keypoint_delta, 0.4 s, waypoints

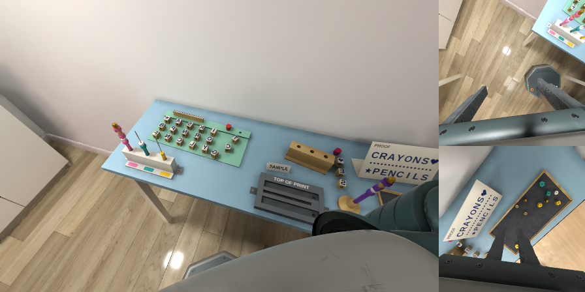R 714 431 214, -1 100 0, 30 0 -95, 28. L -557 254 117, 0 100 0, 94 0 35, 128. Base. Camera 644, 0 80 60, 100 0 0

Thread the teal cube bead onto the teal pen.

R604584439510500503495500499 L500500500 B500500500
